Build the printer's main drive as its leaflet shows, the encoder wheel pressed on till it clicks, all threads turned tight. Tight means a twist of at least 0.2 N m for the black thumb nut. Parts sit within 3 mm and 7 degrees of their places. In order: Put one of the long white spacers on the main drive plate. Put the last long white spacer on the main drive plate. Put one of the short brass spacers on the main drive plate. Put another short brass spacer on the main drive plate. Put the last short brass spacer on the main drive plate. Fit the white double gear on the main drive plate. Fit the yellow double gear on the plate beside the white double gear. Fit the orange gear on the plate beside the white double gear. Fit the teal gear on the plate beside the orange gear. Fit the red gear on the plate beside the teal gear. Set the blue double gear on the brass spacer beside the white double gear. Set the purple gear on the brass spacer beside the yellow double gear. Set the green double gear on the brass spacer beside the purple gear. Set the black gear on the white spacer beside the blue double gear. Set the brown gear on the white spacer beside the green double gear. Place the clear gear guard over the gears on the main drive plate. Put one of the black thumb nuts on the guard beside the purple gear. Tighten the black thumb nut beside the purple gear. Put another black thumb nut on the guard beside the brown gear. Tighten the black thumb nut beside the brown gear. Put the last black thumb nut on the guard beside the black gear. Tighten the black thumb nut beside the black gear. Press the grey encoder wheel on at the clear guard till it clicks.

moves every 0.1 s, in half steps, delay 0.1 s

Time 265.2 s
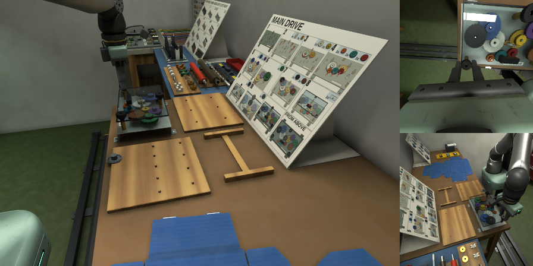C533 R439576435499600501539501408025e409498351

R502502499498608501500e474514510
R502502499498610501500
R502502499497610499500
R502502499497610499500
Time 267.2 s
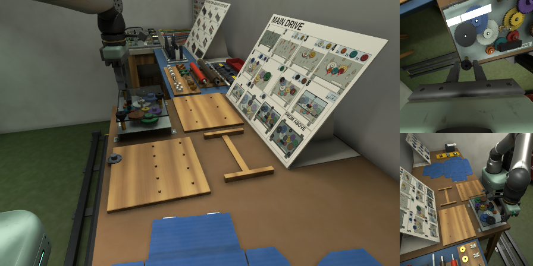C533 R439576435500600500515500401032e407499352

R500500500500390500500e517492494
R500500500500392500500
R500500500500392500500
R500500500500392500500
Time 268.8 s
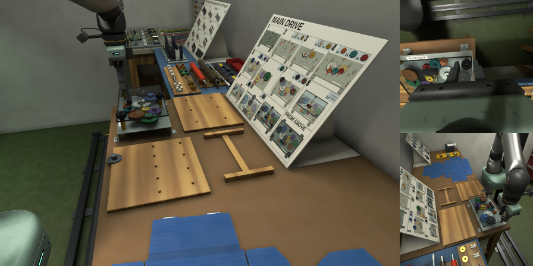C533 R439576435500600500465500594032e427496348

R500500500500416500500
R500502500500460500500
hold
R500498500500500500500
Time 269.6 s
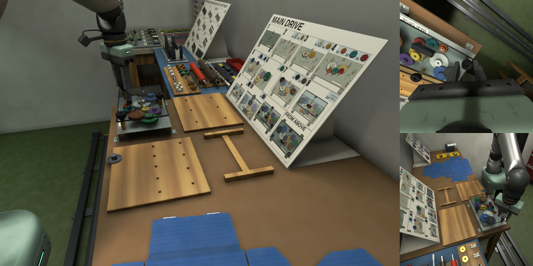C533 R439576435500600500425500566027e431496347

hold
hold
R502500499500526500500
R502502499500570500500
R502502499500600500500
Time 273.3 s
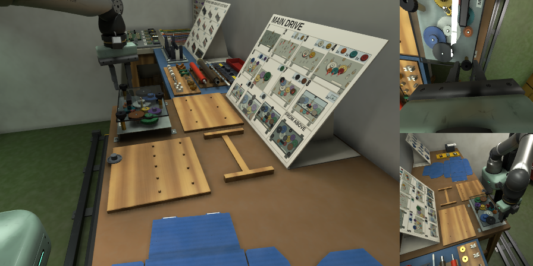C533 R439576435500600500411500455031e401503354

R500500500500390500500e517490494
R500500500500392500500
R498500501500392500500
R500498500500392500500
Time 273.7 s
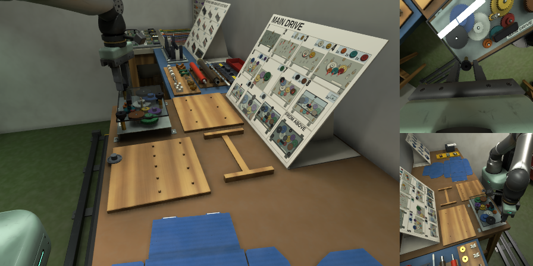C533 R439576435500600500484500401031e405500353

R500500500500390500500
R500500500500390500500
R500498500502392499500e519492493
R500498500500392500500
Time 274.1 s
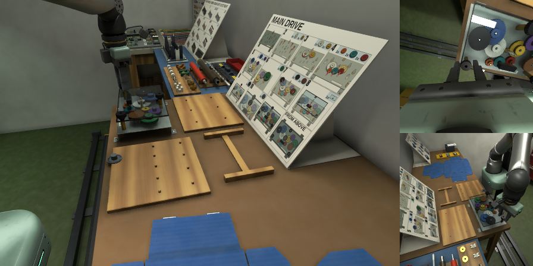C533 R439576435500600500563500422031e411498351

R500502500500390500500
R502500499500390500500
R499498498500390500500
R500500500500392500500e518496496
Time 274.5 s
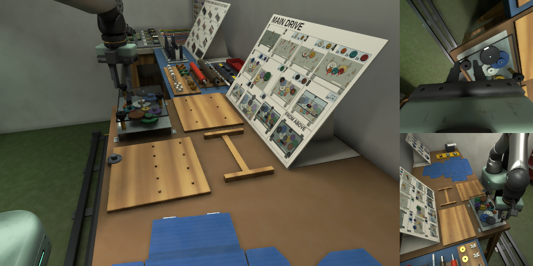C533 R439576435500600500600500495031e416496350

R500502500500392500500
R500500500500392500500
R500500500500392500500
R500500500500390500500
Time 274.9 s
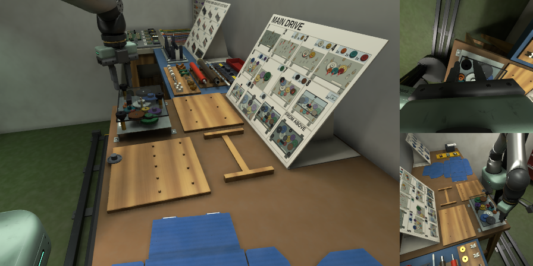C533 R439576435500600500571500570031e421496349

R500500500500390500500
R500500500500392500500e518498496
R500500500500392500500
R500500500500392500500
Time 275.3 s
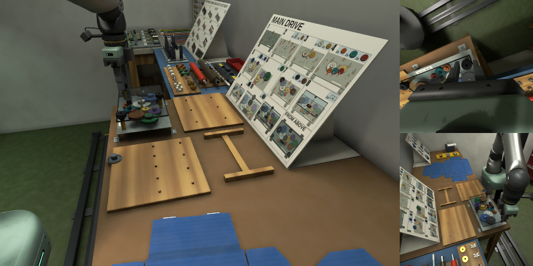C533 R439576435500600500495500600031e426495348

R503500501500392500500
R500500500502416499500
R500500500503460501500
R500500500501490502500
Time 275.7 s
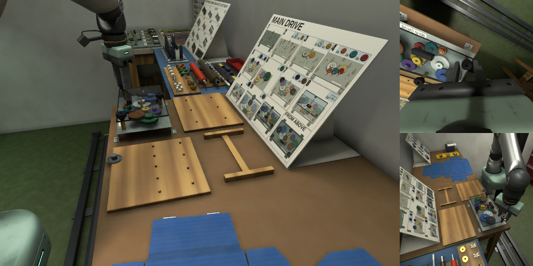C533 R439576435501600500428500569031e431496347

hold
R500500500
R500498500500500500490
R500500500
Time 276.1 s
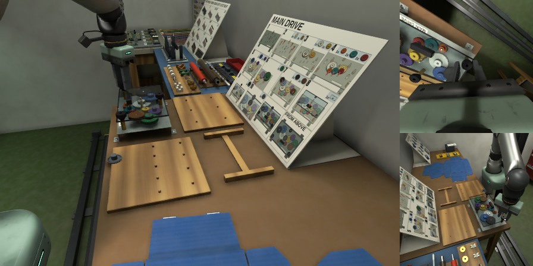C533 R439576435500600500425500566031e432496347

hold
hold
R501500497499526498500
R501500497499570498500e478498504
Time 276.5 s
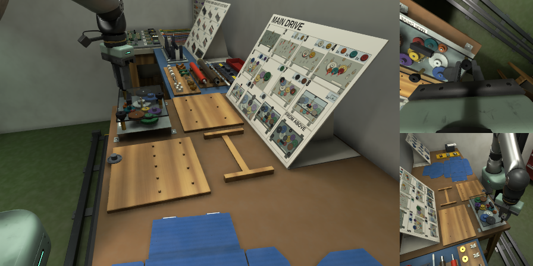C533 R439576435500600501424499566025e432496347

R501500497498600501500
R502502499498610501500
R502502499498610501500
R502502499500610500500
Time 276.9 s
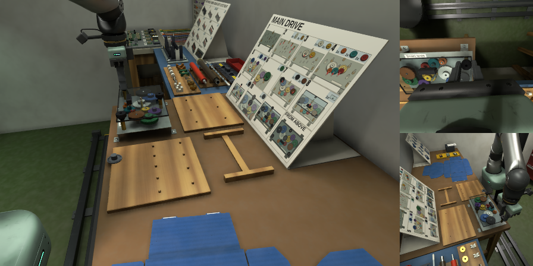C533 R439576435500600501481499598025e427496348

R502502499497610499500e469500505
R502502499497612499500
R502502499500610500500
R502502499500608500500
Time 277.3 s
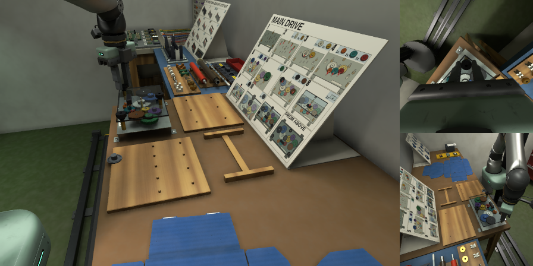C533 R439576435500600500561500580025e422495349

R502502499498610501500
R502502499498610501500e471508509
R502502499498610501500
R502502499498610501500
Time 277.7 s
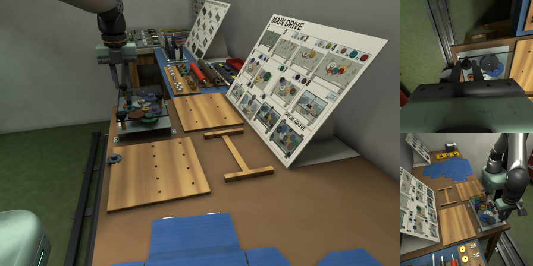C533 R439576435500600501600500508025e416496350

R502502499499608498500
R502502499499608498500
R502502499498610501500
R502502499498610501500e474514510
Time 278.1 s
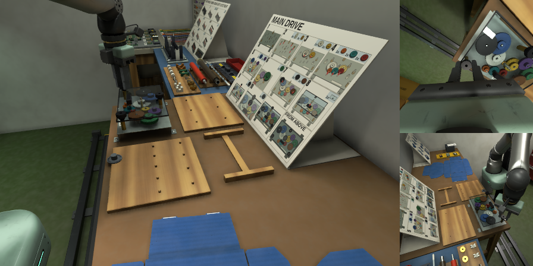C533 R439576435500600501573500432025e411497351

R502502499500608500500
R502502499499608498500
R502502499497610499500
R502502499498610501500
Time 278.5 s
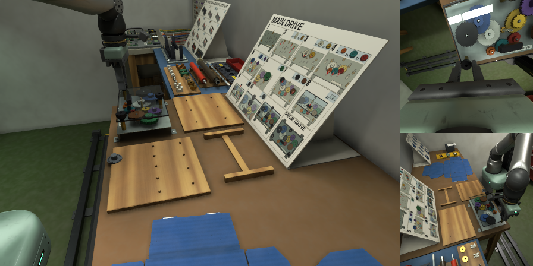C533 R439576435500600501498501400025e406499352

R502502499500608500500
R502502499497608499500e474518510
R502504499497610499500
R502504499499610498500
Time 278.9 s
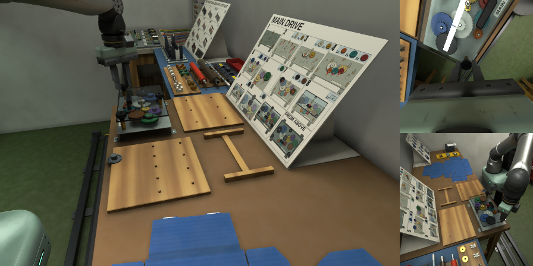C533 R439576435500600501425500434025e401502354

R502504499500584500510
R502504499500540500507
hold
hold
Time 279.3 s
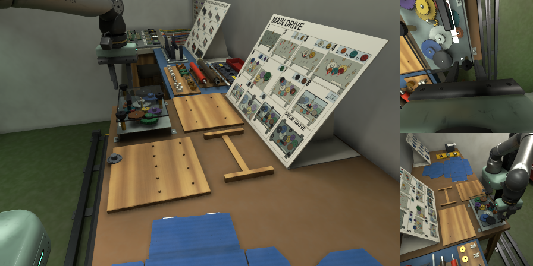C533 R439577435500600501401500488033e398504355

R499500498500476500500
R500500500500434500500
R500498500500406500500e514492496
R500498500500398500500
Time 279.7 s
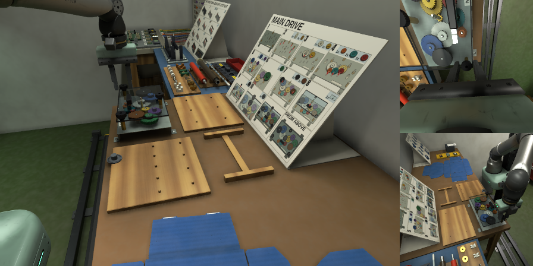C533 R439577435500600500406500466032e400503355

R498500501500398500500
R502500499502400499500
R500498500502398499500
R500498500500398500500
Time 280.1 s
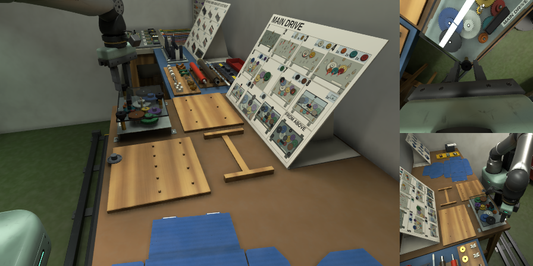C533 R439577435500600501457500410032e404501353

R500500500500398500500e518494496
R500500500500398500500
R500500500500398500500
R500500500500398500500
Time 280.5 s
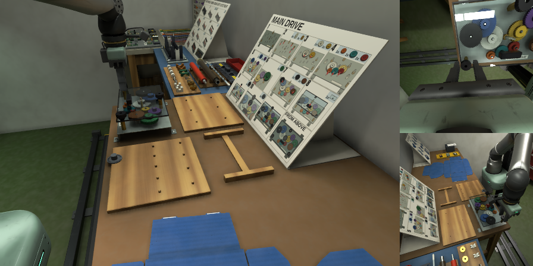C533 R439577435500600500534500406032e408499352

R498498501500398500500
R500500500500398500500
R500500500502398499500e515492495
R500500500502398499500
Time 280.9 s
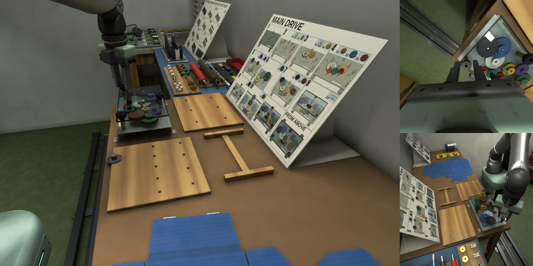C533 R439577435500600500590500457032e414497350

R500500500500400500500
R502500499500398500500
R500498500500398500500
R500498500500398500500
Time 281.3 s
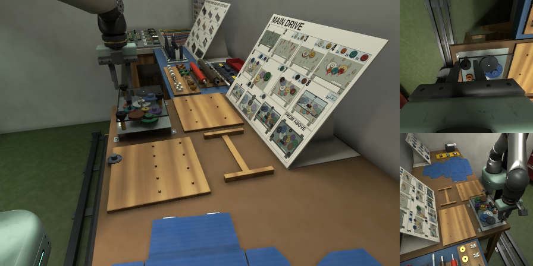C533 R439577435500600500594500534032e418496349

R500500500500398500500
R500500500502398499500e514498496
R500500500502398499500
R498500501500398500500
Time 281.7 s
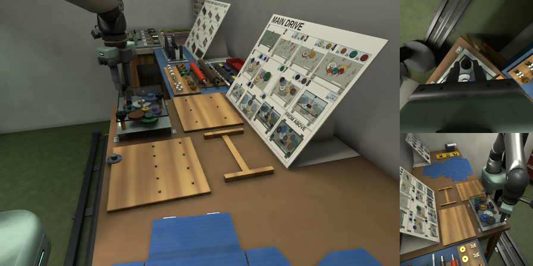C533 R439576435500600500543500590032e423495348

R502500499500422500500
R500500500500464500500
R500500500500492500500
hold
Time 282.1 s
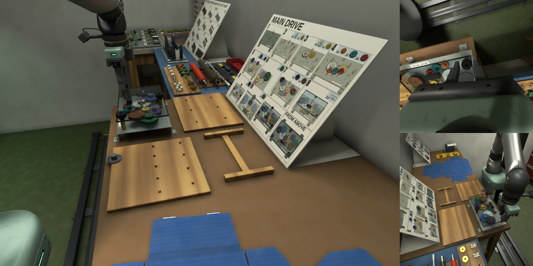C533 R439576435500600500489500599032e426496348

R500500500
R500500500500500500483
R500500500
hold
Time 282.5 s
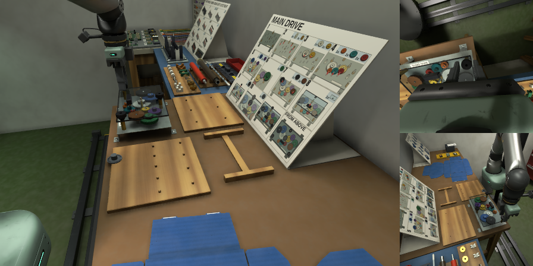C533 R439576435500600500489500599026e426496348

hold
R499500498500526500500
R499500498500570500500
R499500498500600500500
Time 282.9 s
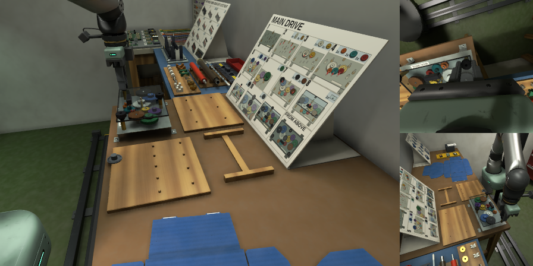C533 R439576435500600500496500600024e426496348

R500500500500608500500
R500500500500610500500e470502507
R500500500500610500500
R500500500498608501500
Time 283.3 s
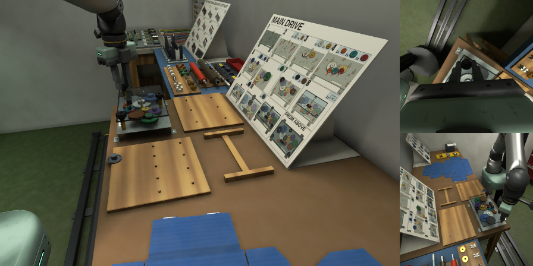C533 R439576435500600500561500580024e421496349

R500500500498608501500
R500500500498610501500
R501500502500610500500
R501500502500608500500e473508508
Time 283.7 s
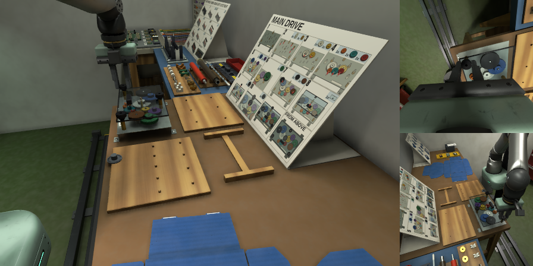C533 R439576435500600500600500508024e416496350

R503500501500610500500
R503500501500610500500
R503500501500610500500
R502500499500612500500
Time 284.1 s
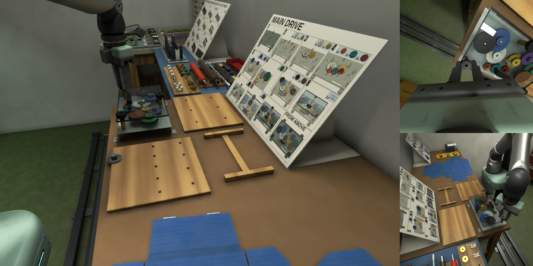C533 R439576435500600500574500432024e411498351

R502500499500614500500e473512508
R502500499500614500500
R502502499498614501500
R499502498498612501500
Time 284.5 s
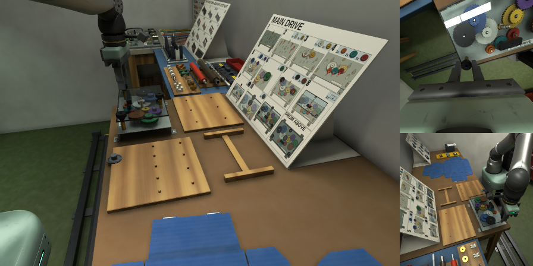C533 R439576435500600501489501401024e405500352

R500502500500614500500
R498502501500588500500e477512507
R500502500500542500500
hold
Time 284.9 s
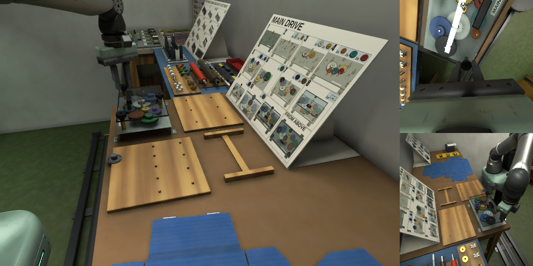C533 R439576435500600500427500432024e401503354

R500502500500506500500
hold
hold
R500502500500504500510
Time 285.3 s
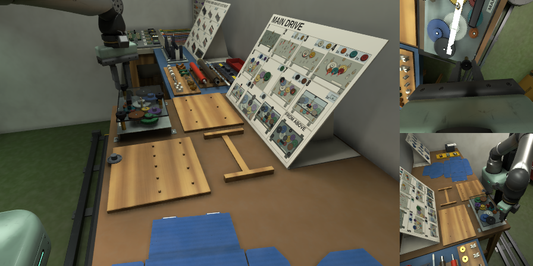C533 R439576435500600500421500439024e401503354

R500502500500504500508
R500500500
hold
hold
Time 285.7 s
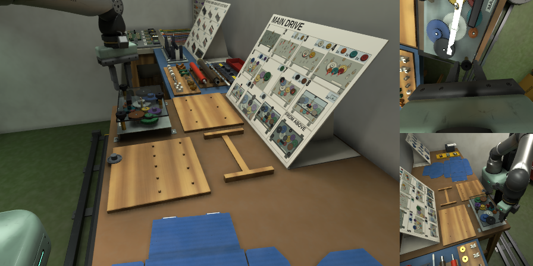C533 R439576435500600500420500440032e401503354

hold
R500482500
R501466493500498500500
R505460469500492500500
R510464440500486500491
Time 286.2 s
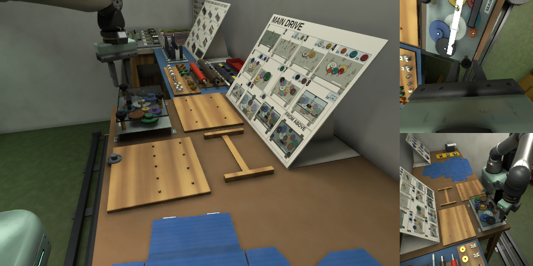C533 R439573434500600500420500440032e401501353

R512478417500480500500
R513498406500476500500
R513506401500474500500
R515506400500474500500e499446432
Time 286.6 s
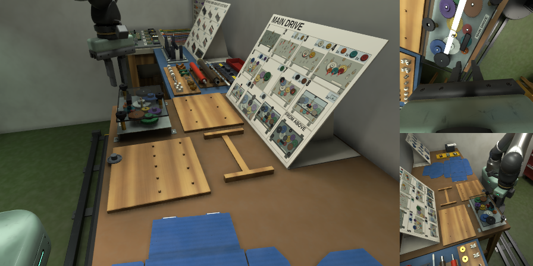C533 R442568417500600501430501429023e399487340

R517506399497474499500
R515506400497474499500
R515506400500474500500
R515508400500476500500
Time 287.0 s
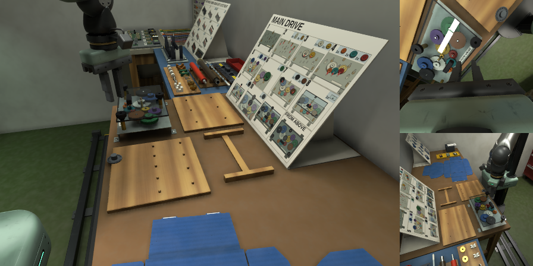C533 R446570395500600500446500416023e401476325

R516518402498476501500
R514530407498476501500
R513542419499480498500
R511546433499484498500
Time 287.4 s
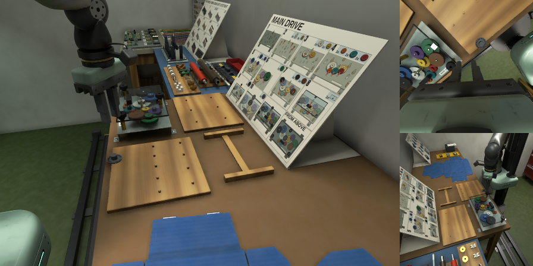C533 R448573376500600501461500408023e406468309

R507536453500488500500
R504522471500492500500e499498498
R502510486e495500504
Re499502503
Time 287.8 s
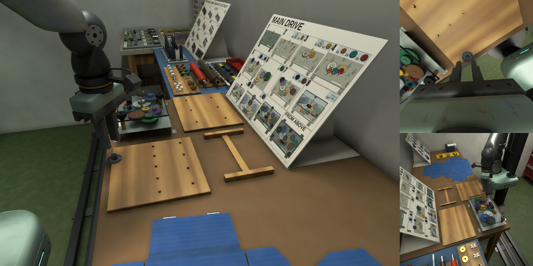C533 R451582362500600501472501404023e408466305

hold
hold
hold
hold
R500512500
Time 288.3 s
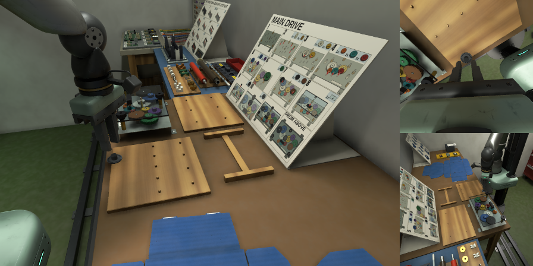C533 R451582362500600501472501404023e408466305

R500526500
R500532500
R500530500
R502526499
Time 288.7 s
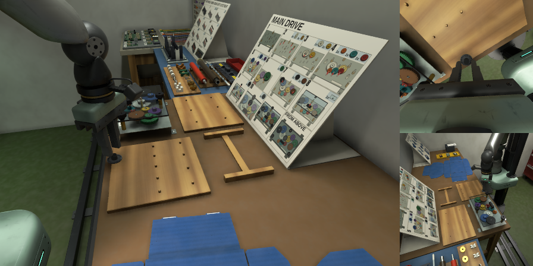C533 R451587362500600501472501404023e408468309

R500520500
R500510500
hold
hold
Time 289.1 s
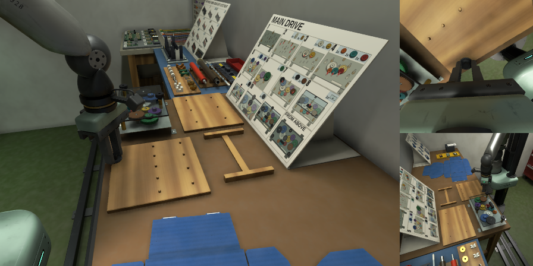C533 R451591361500600500472500404023e408469313

R500500500500500500485
hold
hold
hold
R500500500500500500495
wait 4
R501482502
